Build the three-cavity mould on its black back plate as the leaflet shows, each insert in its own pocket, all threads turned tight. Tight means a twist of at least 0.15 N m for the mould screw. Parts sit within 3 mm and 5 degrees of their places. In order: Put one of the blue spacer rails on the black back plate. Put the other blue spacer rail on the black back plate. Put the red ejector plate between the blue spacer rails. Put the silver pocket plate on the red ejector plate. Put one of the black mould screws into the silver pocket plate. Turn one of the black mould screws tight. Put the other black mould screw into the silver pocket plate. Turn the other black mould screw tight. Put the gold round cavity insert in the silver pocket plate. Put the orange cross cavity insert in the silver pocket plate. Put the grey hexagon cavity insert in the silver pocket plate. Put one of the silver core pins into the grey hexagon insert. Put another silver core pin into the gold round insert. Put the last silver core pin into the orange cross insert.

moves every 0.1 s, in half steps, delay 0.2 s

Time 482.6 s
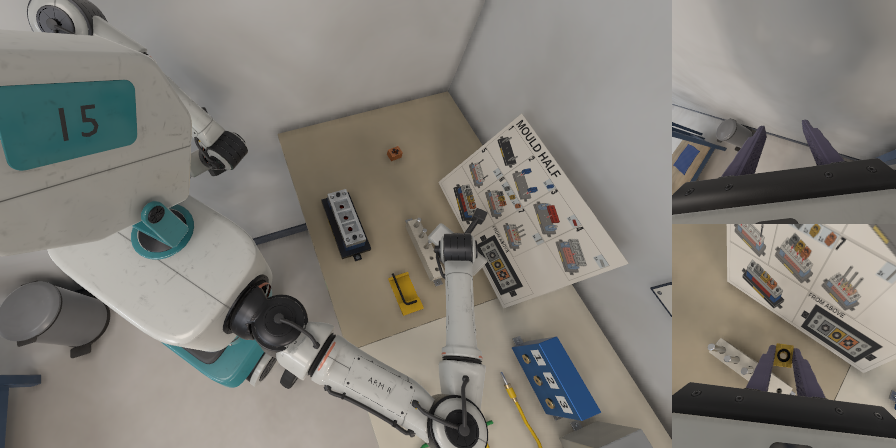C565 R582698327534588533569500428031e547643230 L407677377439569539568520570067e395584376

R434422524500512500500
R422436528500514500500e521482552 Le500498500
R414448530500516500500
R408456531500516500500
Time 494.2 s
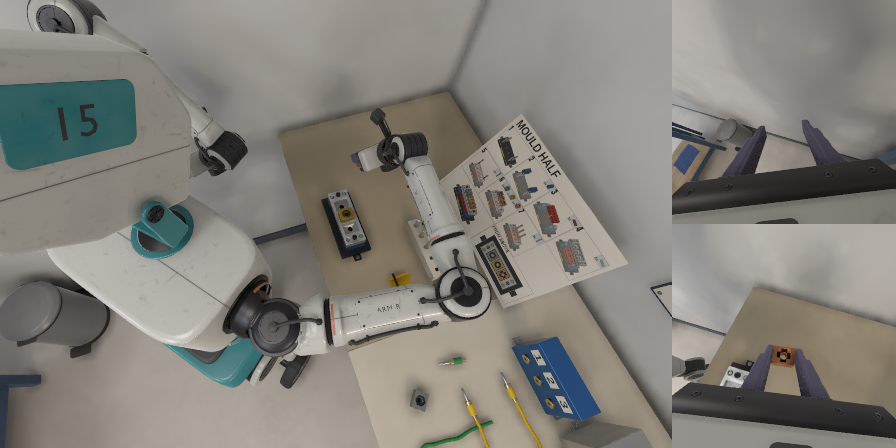C565 R520685388472580553588500547039e555636279 L407677377439569539568520570067e395584376

hold
B496500496
B484500485
B468501470
R498494492 L499496494 B455502459
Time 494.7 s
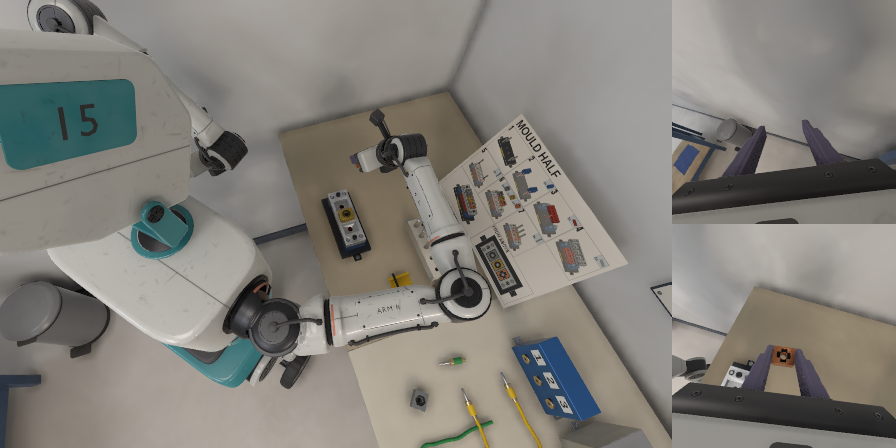C565 R520685387472580553589501546039e553636274 L407678377439569540569520570067e395584374

R498494492 B451502455
B455501458
B466501468
B482501483
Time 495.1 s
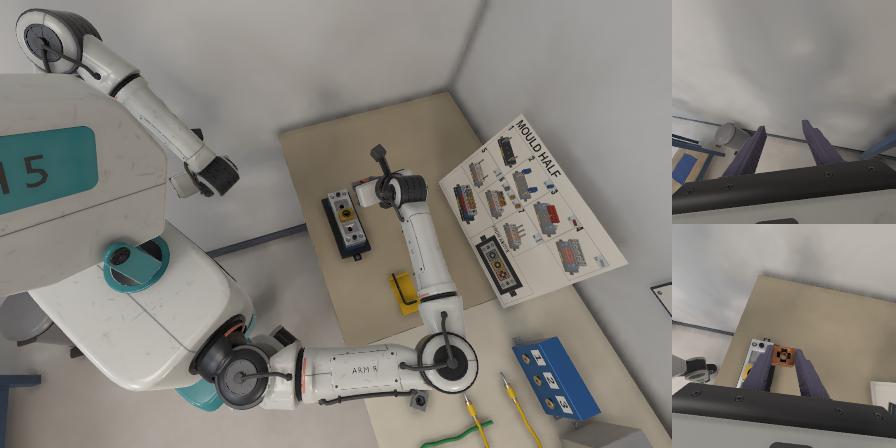C565 R520685357479580557594500534039e539636240 L407677361445569547577520561067e395584360

R501500506 L500502504
hold
L501502502
R499498498
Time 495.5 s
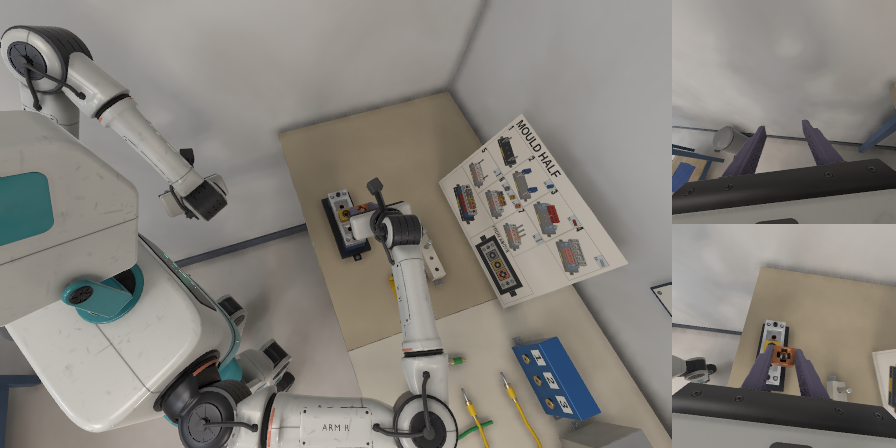C565 R520685347481580557595500530039e535636233 L406677357447569550580520557067e395584357

hold
hold
hold
R499498498
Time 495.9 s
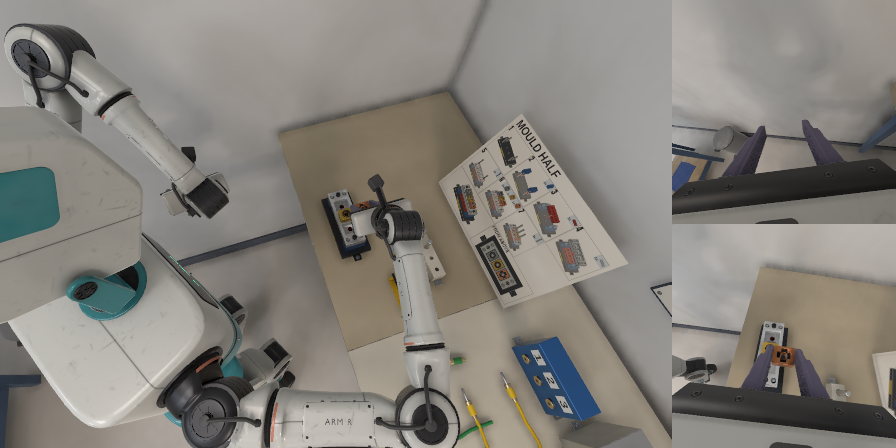C565 R520685347481580557595500530039e535636234 L406677357447569549580520557067e395584357

hold
hold
R494502497
R486508491
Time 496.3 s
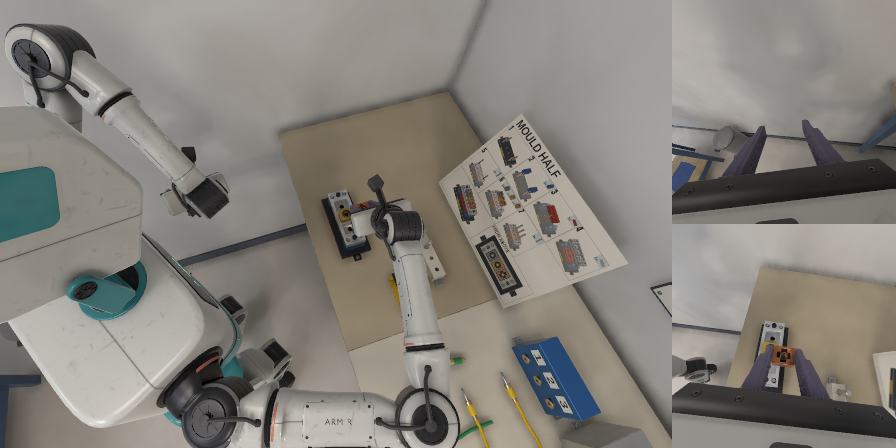C565 R520685347481580557595500530039e535636233 L406677356447569549580520557067e395584357

R477522487500498500500
R471534484
R474542485
R483542489
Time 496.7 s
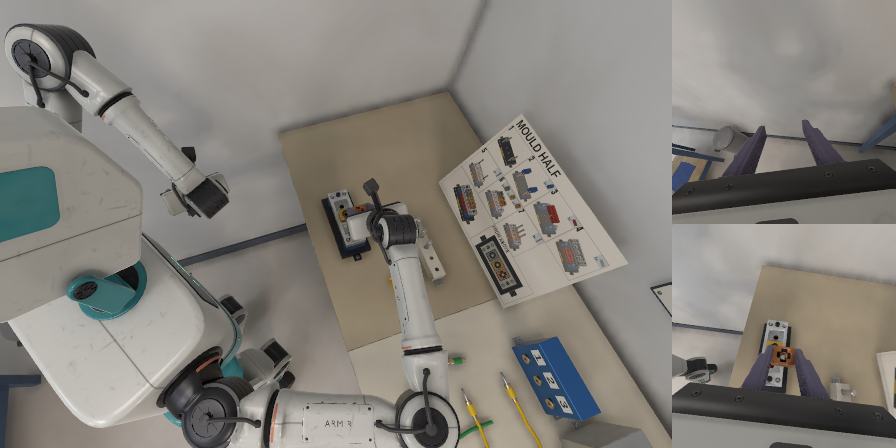C565 R515690345481580557595500531039e535637231 L406677356447569549580520557067e395584357

R493534495500498500500
R499522498
R500510500
hold
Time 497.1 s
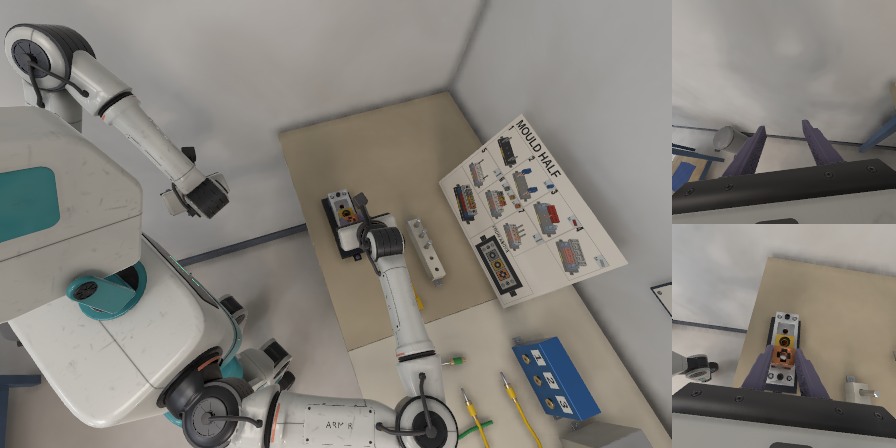C565 R513697343481580557595500532039e535640230 L406677356447569549580520557067e395584357

hold
R500500500
R500502500
R499506498500502500500
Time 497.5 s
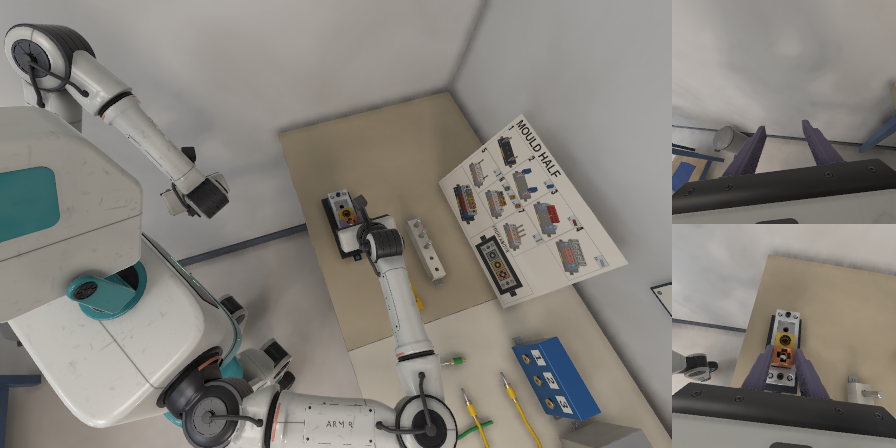C565 R513698343481580557595500532039e535641230 L406677356447569549580520557067e395584357

R500508496
R501510497
R500510500
R500510500
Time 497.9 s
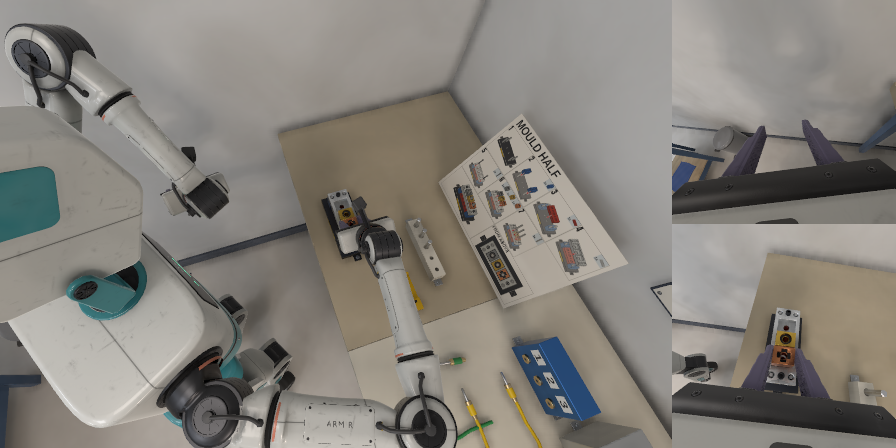C565 R513700343481580557595500531039e535641230 L406677356447569549580520557067e395584357

R500510500
R500510500
R500510500
R500510500
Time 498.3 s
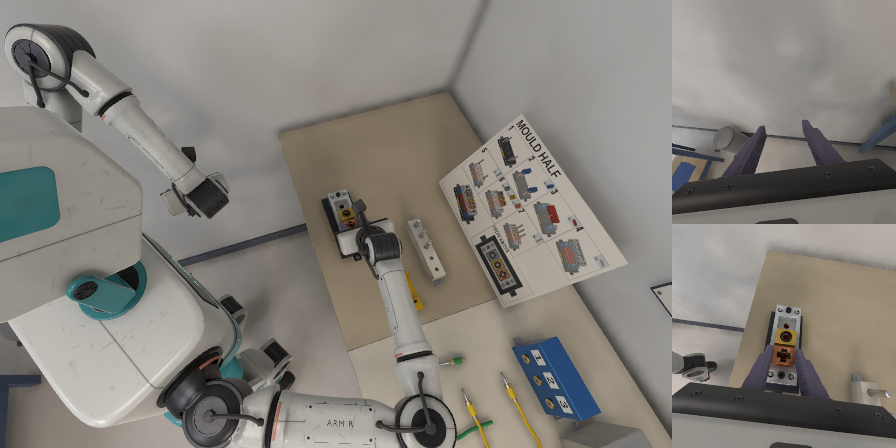C565 R513703343481580557595500531039e535642230 L406677356447569549580520557067e395584357

R499512498
hold
R500500500500500500500
hold
hold
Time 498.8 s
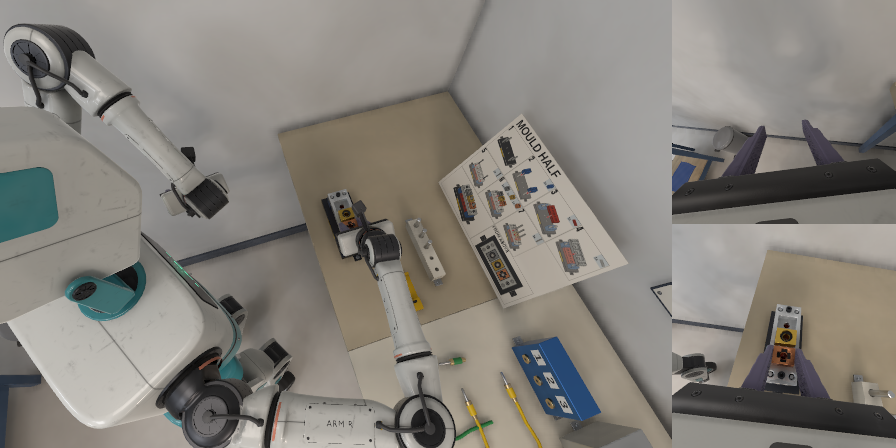C565 R513703343481580558595500531039e535643230 L406677356447569550580520557067e395584357

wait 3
R500502500500500500510
R500500500
hold
hold
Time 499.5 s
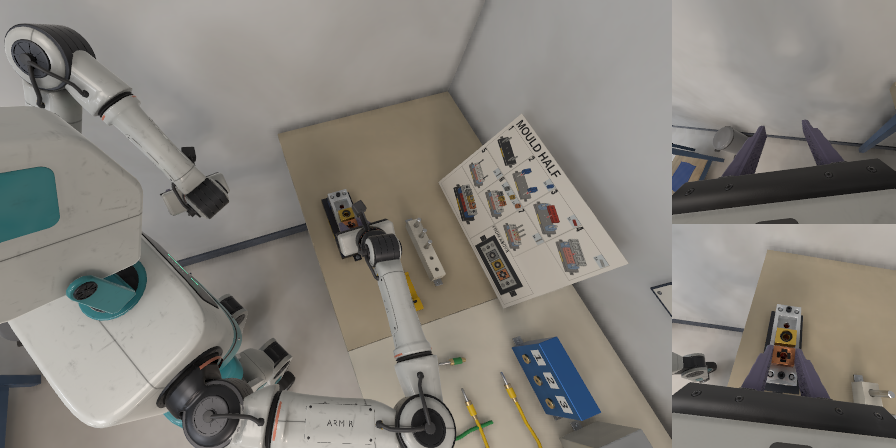C565 R513703343481580558595500531039e535643230 L406677356447569550580520557067e395584357

hold
hold
R500478500
R504458500500502500513
R524460494498510501500
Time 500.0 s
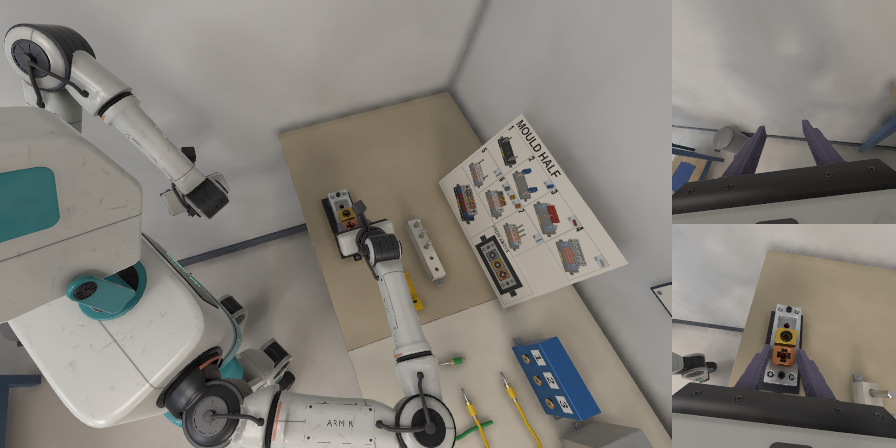C565 R513703343481580557595500531049e535642230 L406677356447569549580520557067e395584357

R545474487497520499500
R552482474499528498500
R546488459497534499500
R542492451498536501500
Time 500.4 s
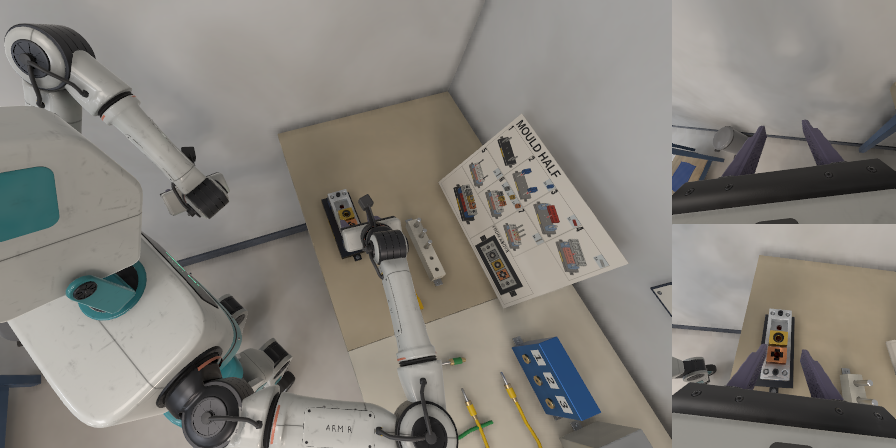C565 R520695341487580558598500521062e535639225 L406677356447569549579520557067e395584357

R538494448498536501500
R534494445497536499500
R532496445497536499500
R532498445497536499500
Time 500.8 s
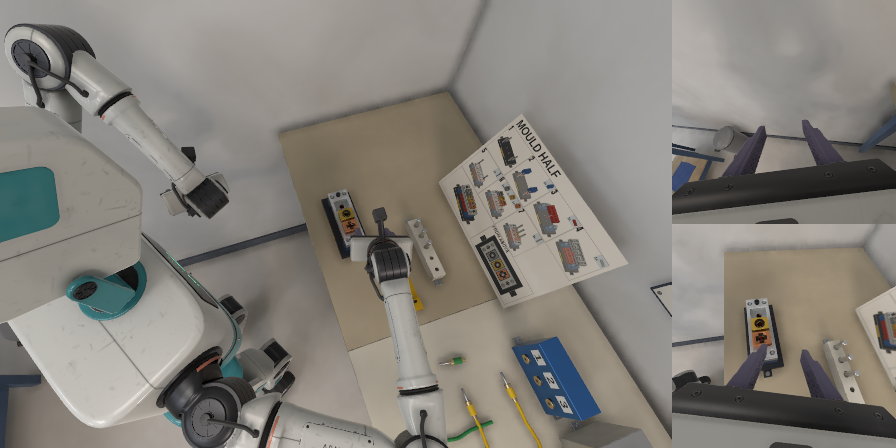C565 R528693330503581559600501493062e532639214 L406677356447569549579520557067e395584357

R532498445498536501500
R531498443496536502500
R530498441496536500500
R527500440497538499500
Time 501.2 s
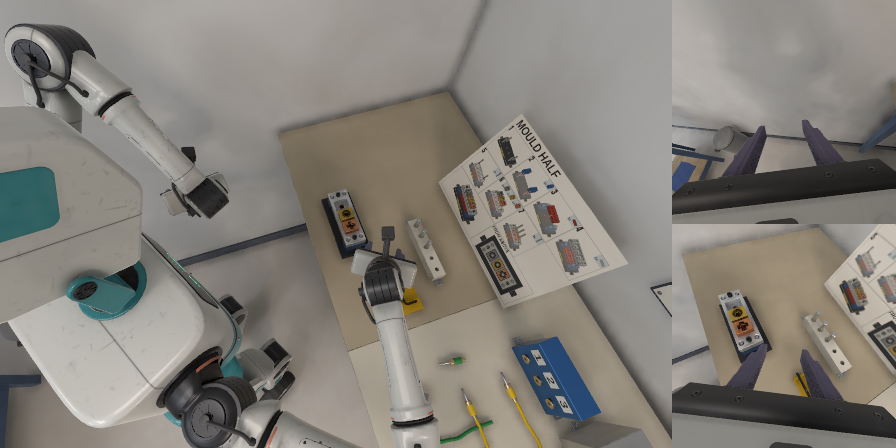C565 R535692317519582554594500466062e529640205 L406677356447569549579520557067e395584357

R525502441498538501500
R526502438496536502500
R526502438496536502500
R524502439498536501500
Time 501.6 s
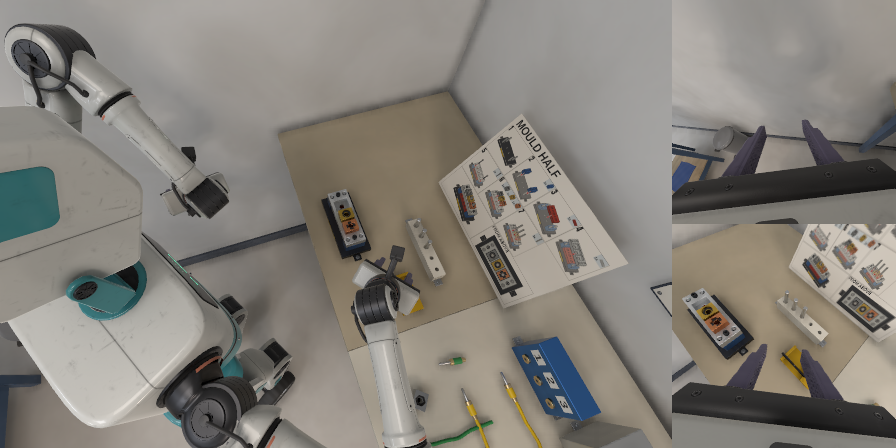C565 R542692302534583544579500438062e526641198 L406677356447569549579520557067e395584357

R524504439498536501500
R523504438496536502500
R522504436496536502500
R521504437498536501500
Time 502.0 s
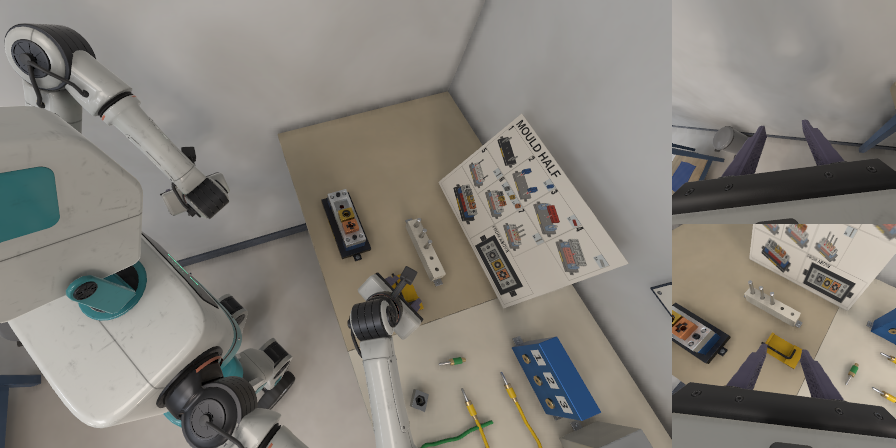C565 R547693290543584534561500421062e522642192 L406677356447569549579520557067e395584357

R521506437499536503500
R522506436499536503500
R520508435498536501500
R517508434496536502500
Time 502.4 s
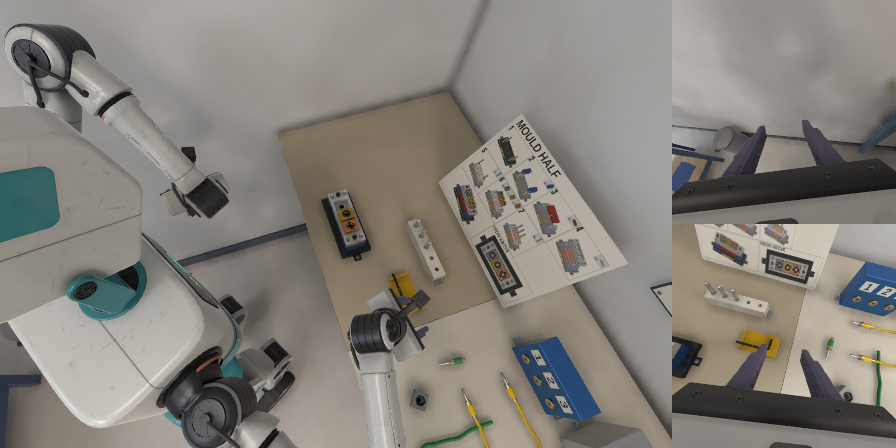C565 R551694276549585520537501407062e519643187 L406677356447569549579520557067e395584357

R517508434499538503500
R516510432499538503500
R515514431499536503500e482510480 Le502500499
R512516430499536503500
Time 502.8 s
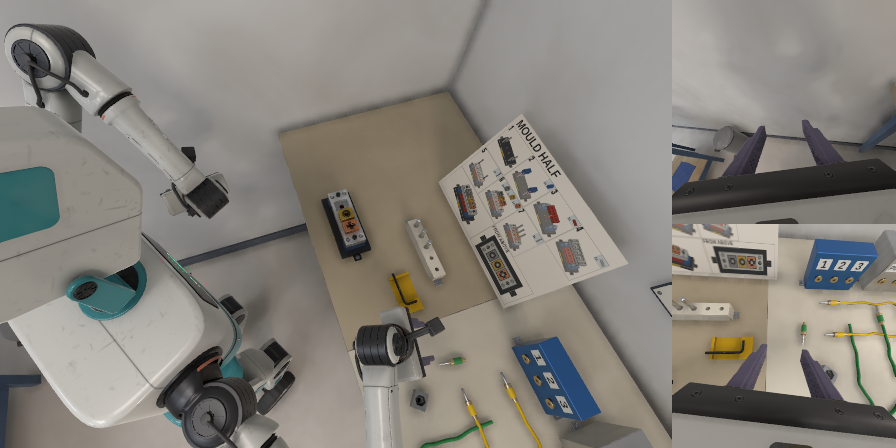C565 R555696261551586505510501400062e515643182 L406677356447569549580520557067e395584357

R510516429498536501500
R504524423498536501500
R497530422499534503500
R489534438501526502500
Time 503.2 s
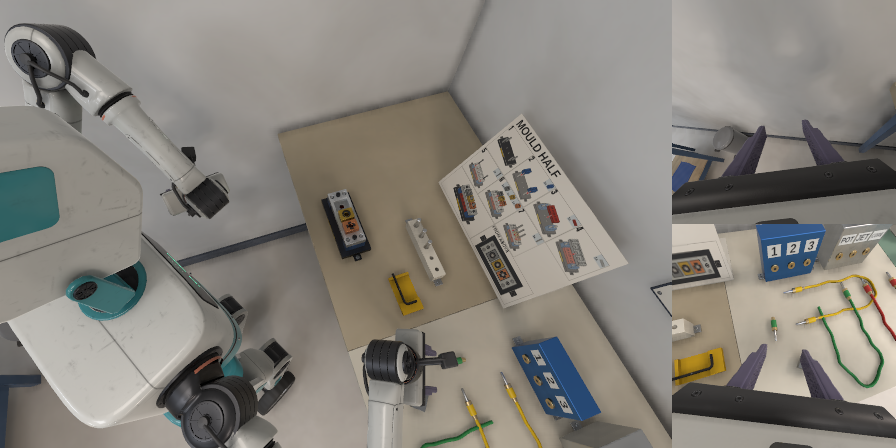C565 R557699246550586491482500402062e509645177 L406677356447569549580520557067e395584357

R484534457500514500500
R489526479500506500500
R494518494
R500510500
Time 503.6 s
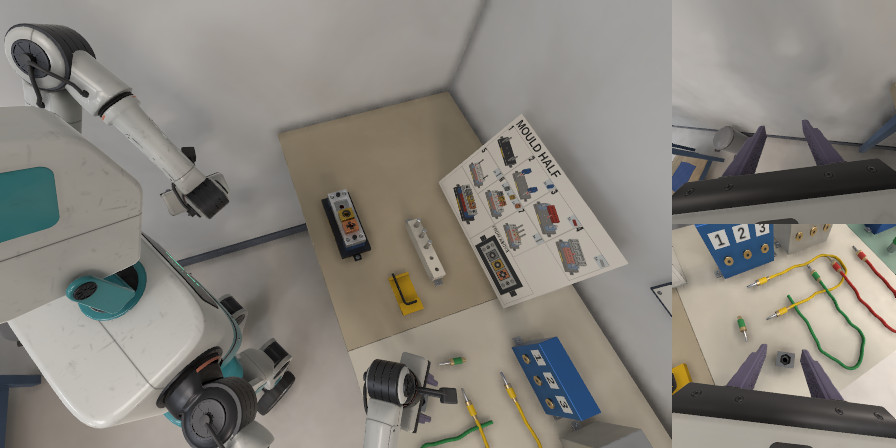C565 R555707233547587483466500406062e503646172 L406677356447569549580520557067e395584357

hold
hold
hold
R501510502
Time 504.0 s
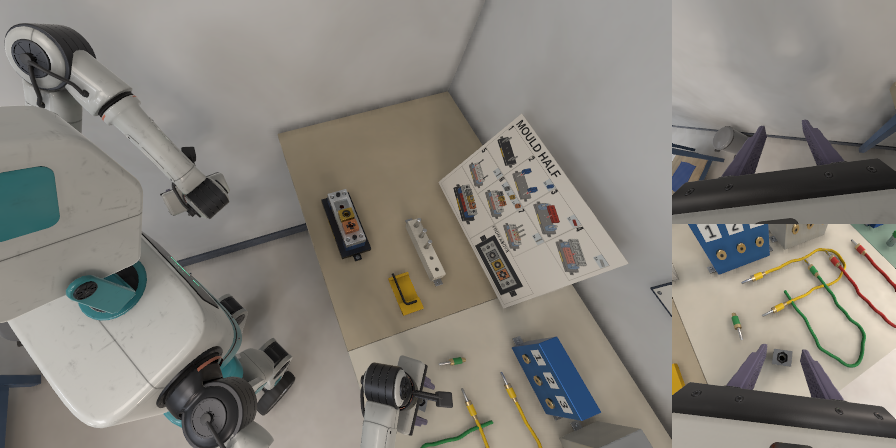C565 R555708233546587483466500406062e503646172 L406677356447569549580520557067e395584357

R499518503e502508504
R498520501498498501500e504506503
R498520501
R498526501
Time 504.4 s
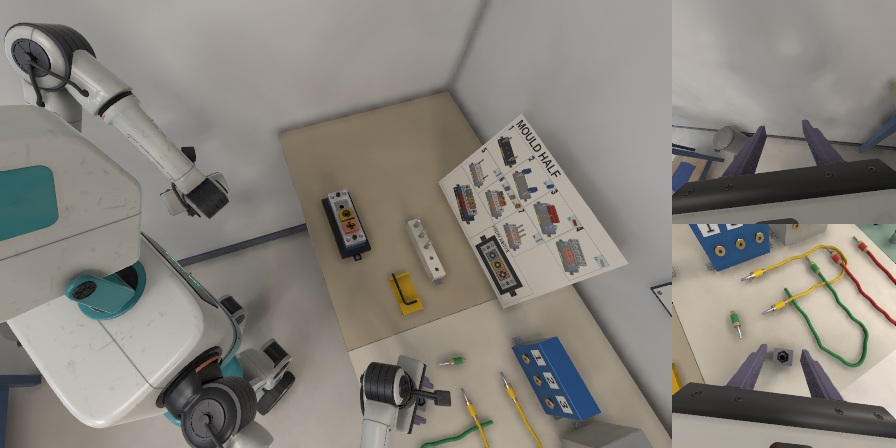C565 R554712233546587483466499406062e504646173 L406677356447569550580520557067e395584357

R500526500500500500465
R500520500
R500510500
R500504500
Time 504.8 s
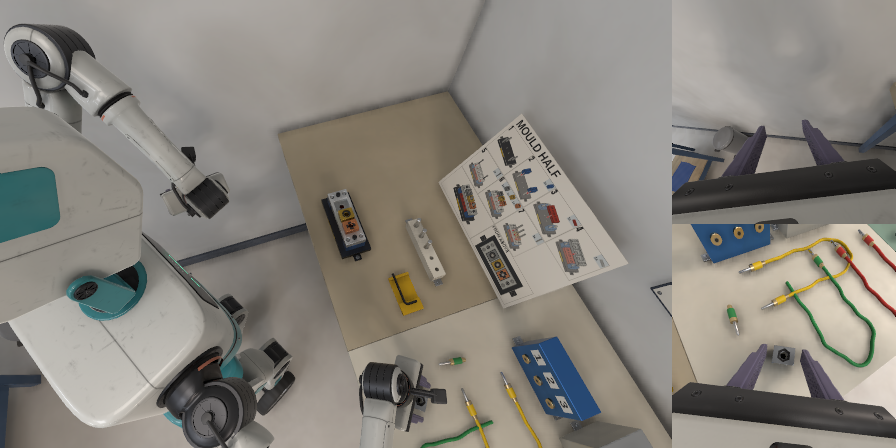C565 R554717233546587483466499406050e505646173 L406677356447569550580520557067e395584357

hold
hold
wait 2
R502486504
R505470509500498500500
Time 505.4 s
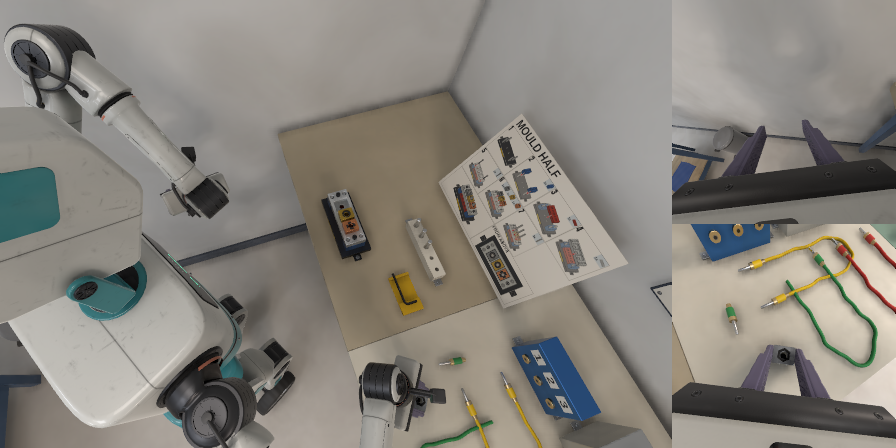C565 R554717233546587483467499406040e505646173 L406677356447569549580520557067e395584357

R511454528499492498500
R512446552499484498500
R506450571498476501500
R498456585500468500500
